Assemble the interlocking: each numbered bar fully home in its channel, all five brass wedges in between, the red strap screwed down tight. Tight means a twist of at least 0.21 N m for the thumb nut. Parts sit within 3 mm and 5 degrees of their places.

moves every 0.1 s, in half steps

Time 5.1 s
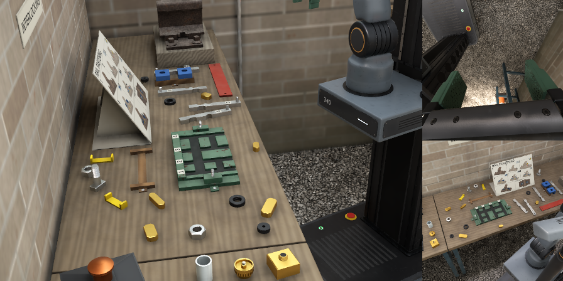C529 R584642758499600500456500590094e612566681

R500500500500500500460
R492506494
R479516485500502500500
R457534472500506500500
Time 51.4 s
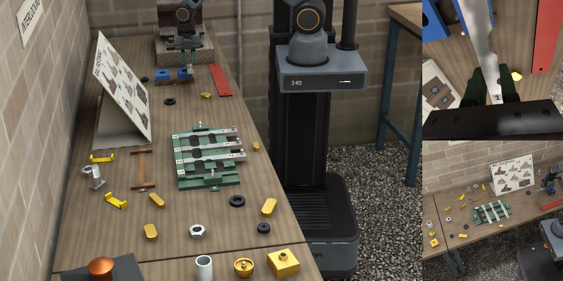C529 R473689745500600500600500510024e533580733

B529500504
B537500506
B545500507
B552501507
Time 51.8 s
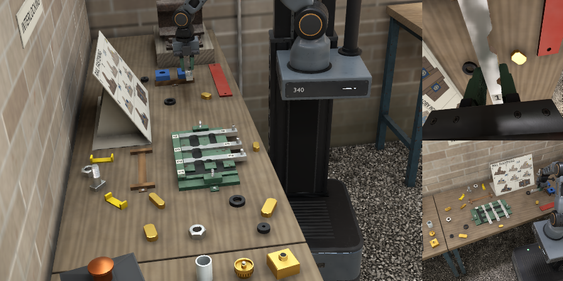C529 R472689727500600500599500511024e532580718

B557501507
B563501506
B567500505
B571500506
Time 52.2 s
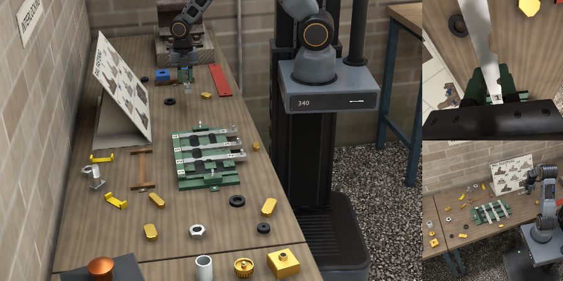C529 R471689699500600500599500513024e531580691

B572501507
B573501508
B573501507
B574500506
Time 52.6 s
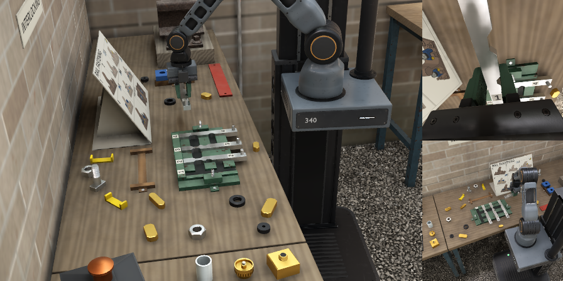C529 R470689666500600500599500515024e531580660

B571500506
B568500507
B561501507
B557501507
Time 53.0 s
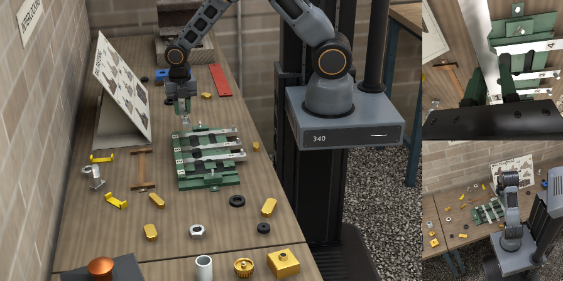C529 R470689636500600500599500517024e531580630

B552500504
B545500502
B538500503
B529500504
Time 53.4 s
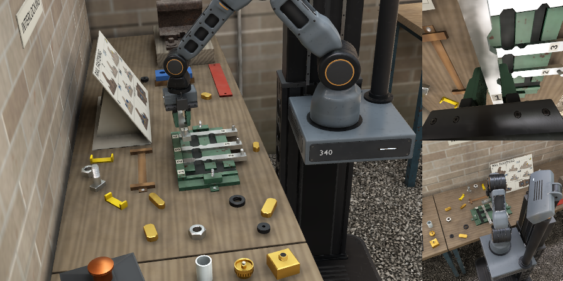C529 R471689616500600500598500518024e532580610

B521500503
B512500501
hold
hold
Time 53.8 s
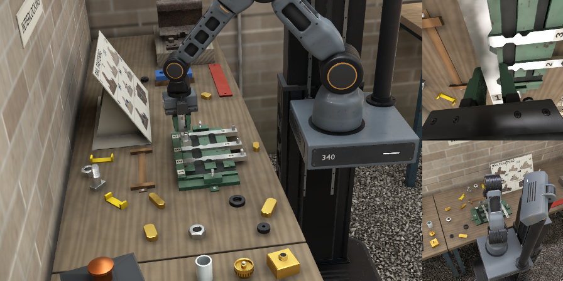C529 R471689612500600500598500518024e532580604

hold
hold
R507498492500488500500
R515500486500474500500
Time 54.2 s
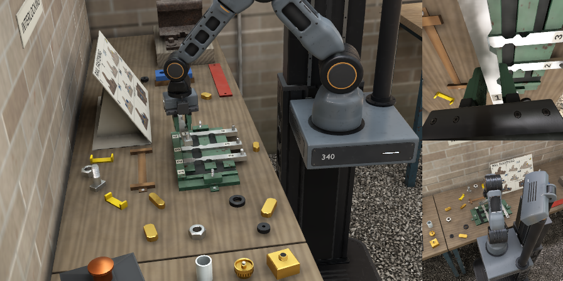C529 R472689611500600500597500524024e532580604

R527502473500456500500
R537506462500442500500
R542508454500428500500
R548510452499422498500
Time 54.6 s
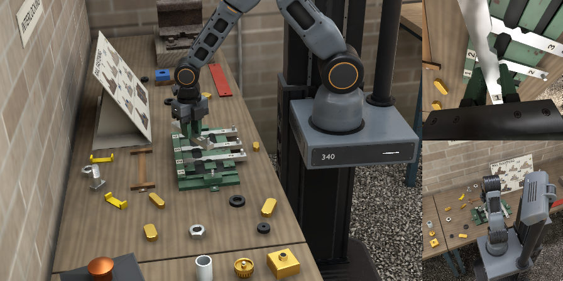C529 R479691603499600500577500564024e535578601

R549514451499418498500
R548516449499418498500
R547518450500418500500
R546518453500422500500
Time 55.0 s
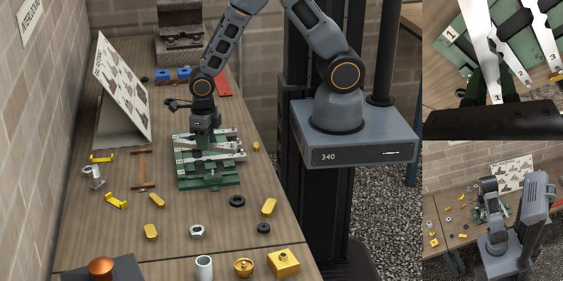C529 R488695594500600500535500594024e537576596

R542518459500432500500
R532516466499444498500
R522512478499460498500
R517508485500474500500
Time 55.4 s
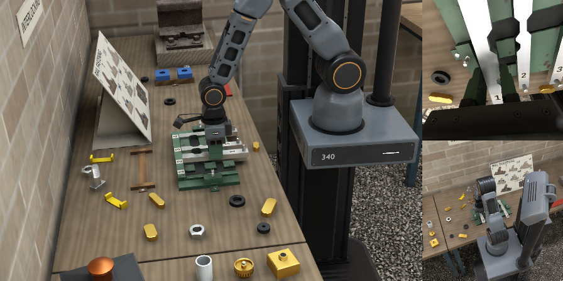C529 R496699587500600500491500600024e538576592

R509502491500488500500
R503498496500496500500
hold
hold
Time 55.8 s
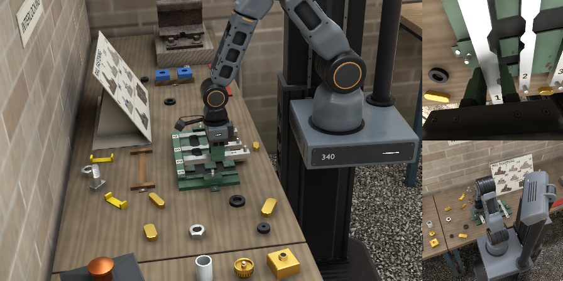C529 R496700586500600500488500599024e538576591

R504512503
R505530506
R506536508500502500500
R505532506
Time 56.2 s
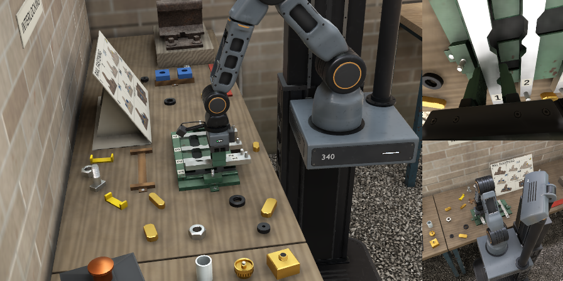C529 R497706587500600500489500599024e534579591

R505528502
R500524500
R493514499
R490508498
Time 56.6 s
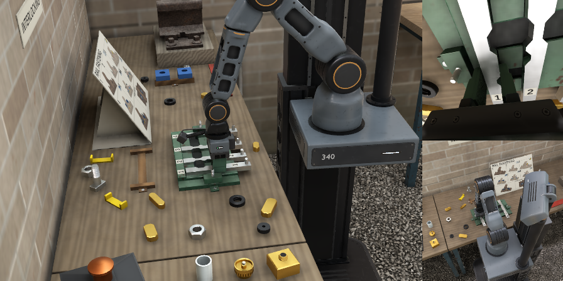C529 R497711587500600500489500599024e530582591

hold
R497498499
R497496499498500501500
hold
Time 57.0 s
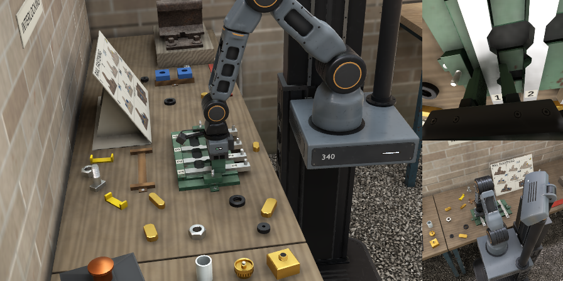C529 R496711587500600500489500599024e529583591

hold
R497500499500500500510
R497500499500500500508
hold
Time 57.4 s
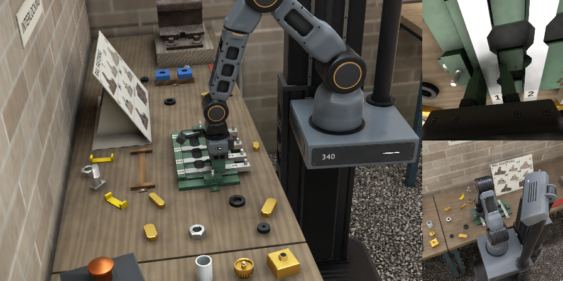C529 R496711587500600500489500599026e529583591

hold
hold
hold
R501500502
hold
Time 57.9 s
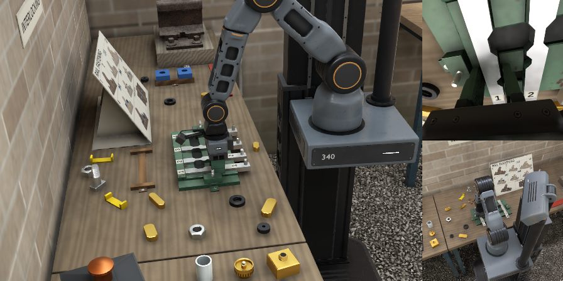C529 R496711587500600500489500599032e529583591

hold
hold
R500482500
R499460498
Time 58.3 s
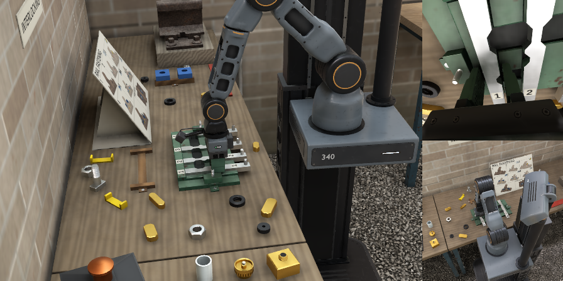C529 R496710587500600500489500599032e530582591

R491434491500508500500
R478422478500518500518
R452440452500540500500
R428470427500560500500
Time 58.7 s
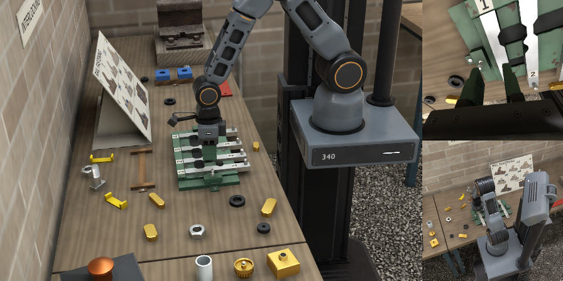C529 R489696580500600500509501600035e538576590

R412492412502572499500
R410500413500572500500
R413508414500572500500
R416518417500570500500
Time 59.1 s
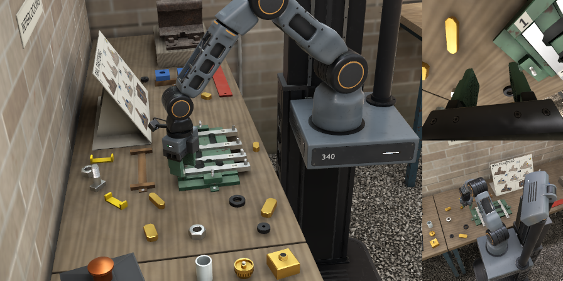C529 R471696562501600500558499582050e529585581

R425526426501562502500
R442528442499550503500
R458524461499536503500
R471518474498522501500
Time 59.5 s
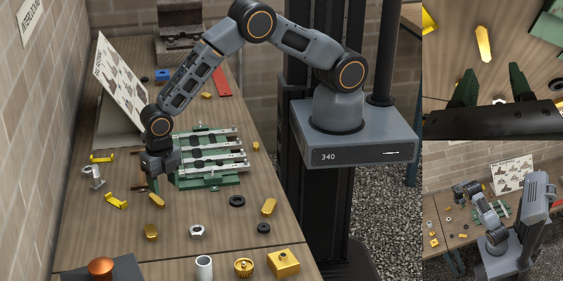C529 R460701550500600500581500559050e521597574

R487508487500510500500
hold
R500500500
hold
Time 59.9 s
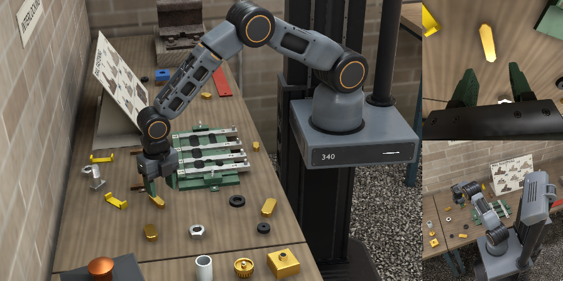C529 R459702549500600500582499557050e520599573

R499502503498500501484
R495510507
R487520515500502500500
R482530522
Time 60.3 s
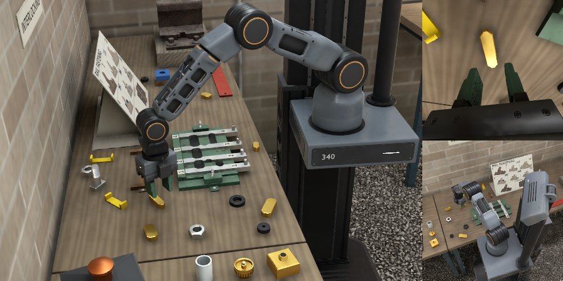C529 R457705551500600500583500556034e519600574

R481538525500502500500
R487536520500502500500
R493532513
R496526504
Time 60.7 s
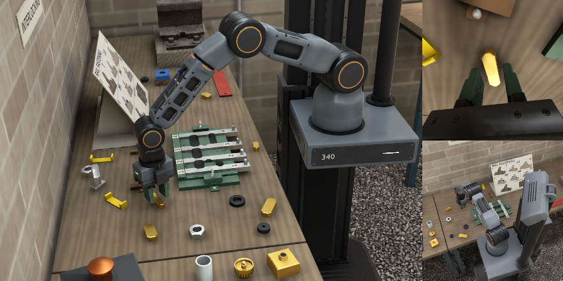C529 R455711555500600500583500555034e515606575

R498522501
hold
hold
hold
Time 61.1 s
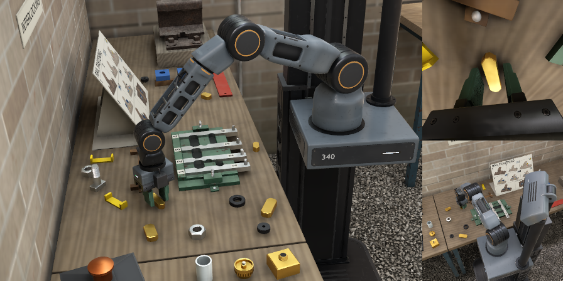C529 R454714555500600500583500555034e514608575

R500500500500500500466
hold
hold
hold
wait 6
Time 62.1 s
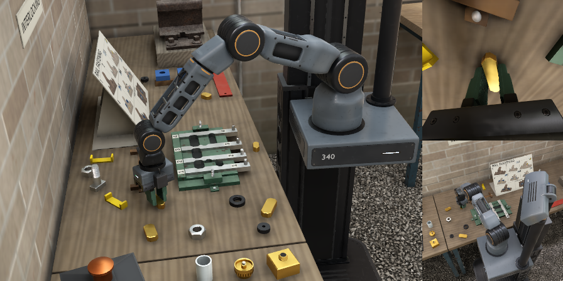C529 R454714555500600500583500555020e514608575

hold
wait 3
R500480500
R500458500
R500422500
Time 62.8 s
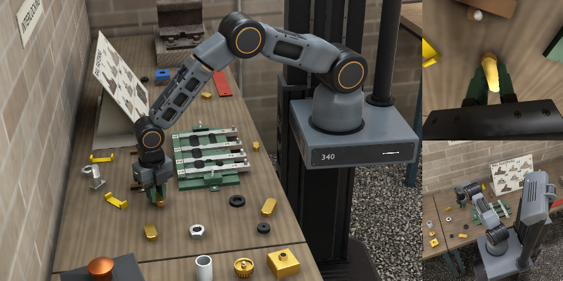C529 R454712555500600500583500555020e516605576

R504400504
R511384521500504500500
R524390544500508500500
R540426576500514500500
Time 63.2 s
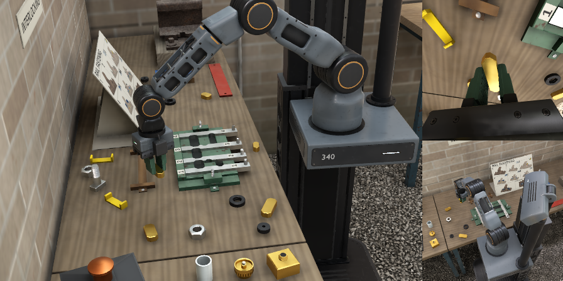C529 R456691558500600500584500554020e524591580

R553466601500518500500
R561494617501522497500
R563504618502522499500
R561512615500520500500
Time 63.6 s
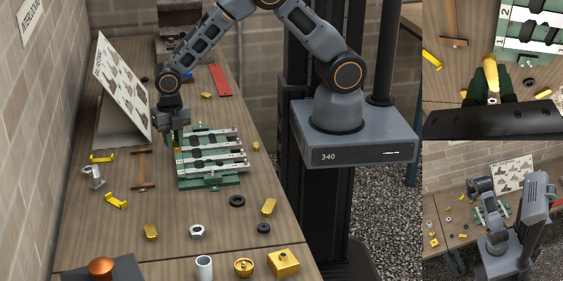C529 R468685582500600500591500540020e532580591

R562516616500520500500
R561522619502520499500
R559526614502520499500
R560534611500520500500
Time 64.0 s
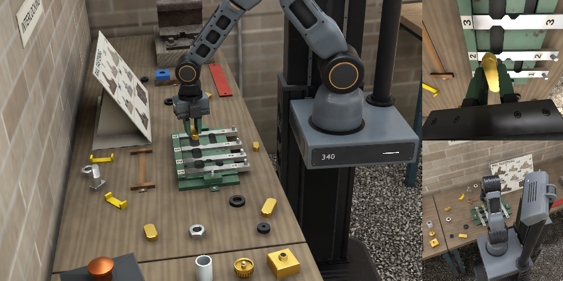C529 R479688603500600500596500529020e537576601

R556538608500520500500
R551540598502518499500
R542538580502514499500
R530530556502510499500
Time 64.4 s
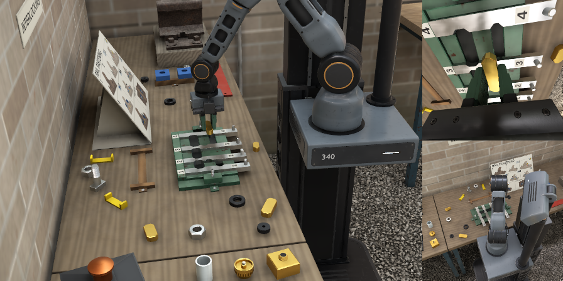C529 R491697626500600500599500515020e538577612

R518518536500506500500
R508508516
R503502505500502500500
hold
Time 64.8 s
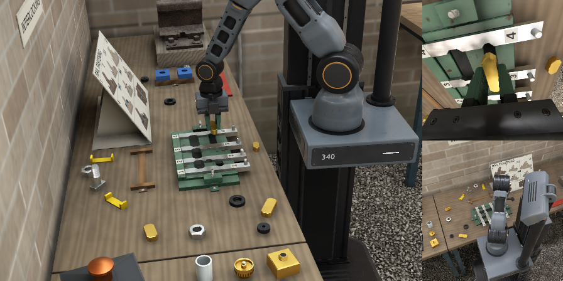C529 R494700631500600500599500511020e537578615

hold
R498514501
R496528502
R496534500
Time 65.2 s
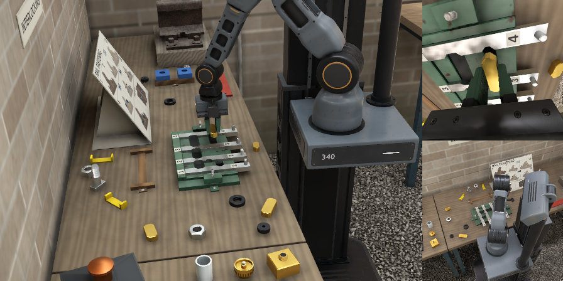C529 R494703631500600500599500511020e535580616

R497530499
R500526500
R500524500
R500522500
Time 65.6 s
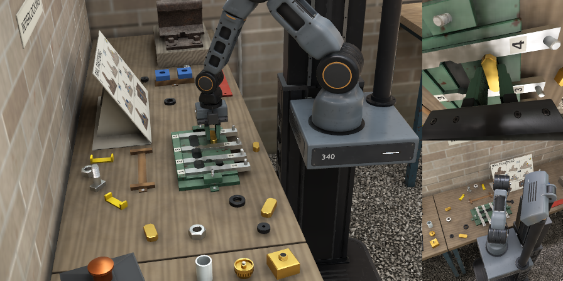C529 R493709631500600500599500511020e531584617

R500520500
R500510500
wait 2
R500502500500500500510
R500502500500500500508
hold
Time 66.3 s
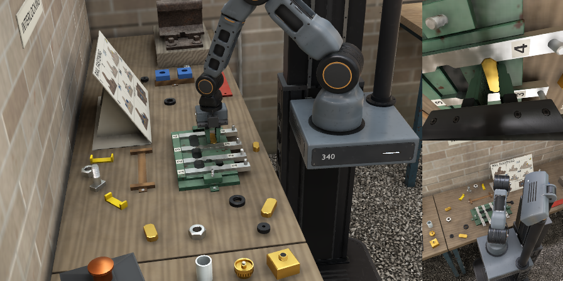C529 R493711631500600500599500511020e530586618

hold
hold
hold
hold
hold
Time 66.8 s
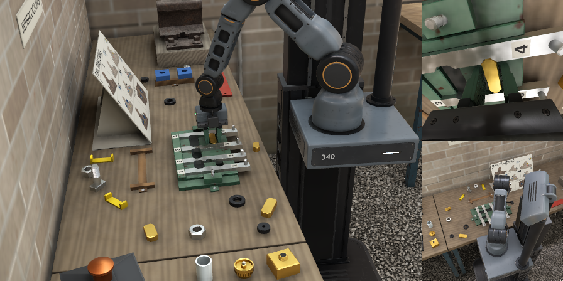C529 R493711631500600500599500511028e529586618

R502480499
R501456497
R497424490
R490408476500498500530
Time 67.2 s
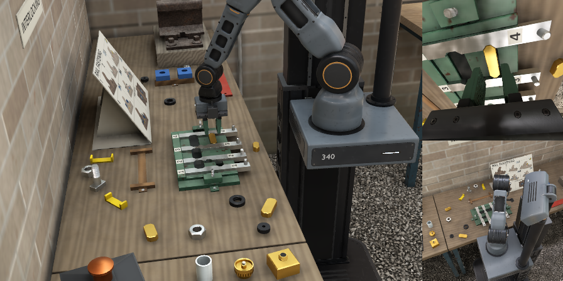C529 R493703631500600500599500511028e535581615

R476418438500496500500
R466446401500494500500
R464464377500492500500
R471472369500492500500
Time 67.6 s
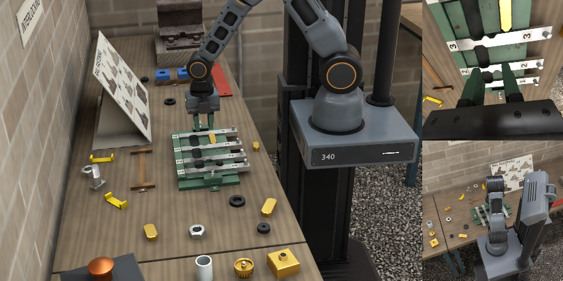C529 R487689609500600500599500516034e541574604

R482480370500494500500
R490488367500494500500
R491496366498492501500
R490504364497492499500
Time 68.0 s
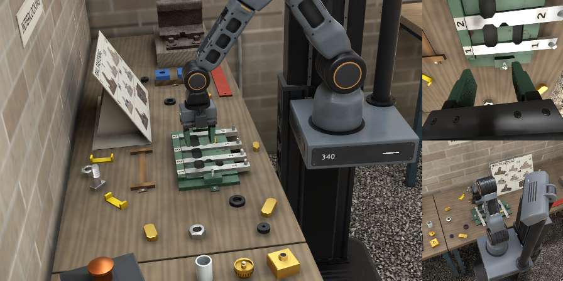C529 R485687585499600501598500520058e541573592

R481510368499494498500
R467516371500496500500
R455520373498496501500
R446522377498496501500
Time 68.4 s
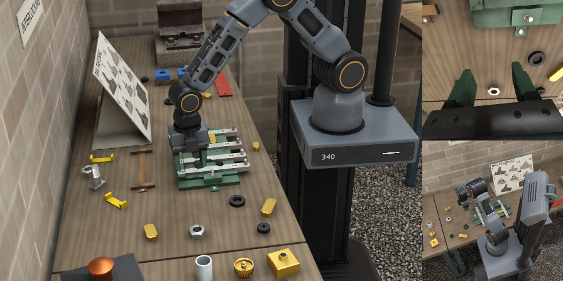C529 R477690555500600501597500524058e535580580

R439522381498496501500
R434526381500496500500
R431530384500496500500
R433534393
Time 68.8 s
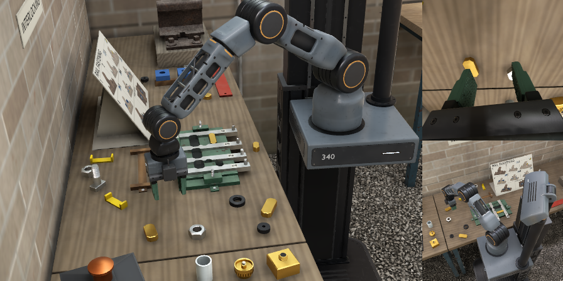C529 R464695531500600501596499527058e526595567

R441536404498498501500
R450538418498498501500
R464530442
R476522465498498501500
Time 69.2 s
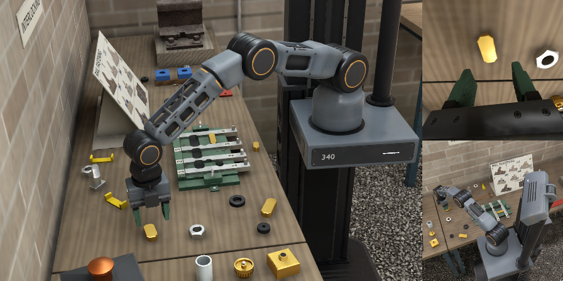C529 R455701516500600501596499528058e520614558

R488512484
hold
R499500498
hold
R500502500500500500485
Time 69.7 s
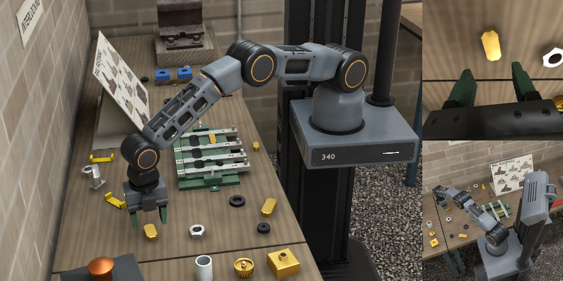C529 R454702515500600500596500528058e519617557

R500510509
R497520517500498500500
R495530525
R496538529500498500500
